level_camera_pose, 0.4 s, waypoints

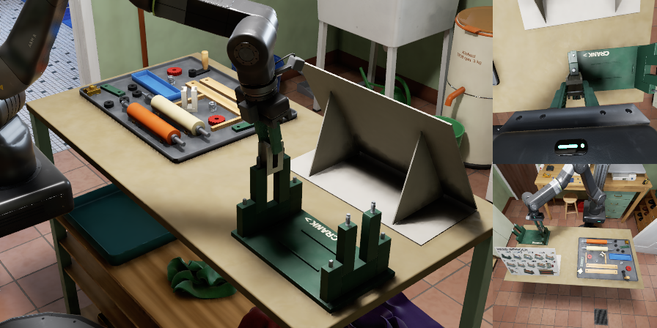R 40 688 1224, 16 98 12, 61 0 -79, 29. Base. Camera 890, -1 51 86, 100 1 0
R510672556516598512561500421029 B500500500

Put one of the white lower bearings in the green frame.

R510686556516598512561500421019
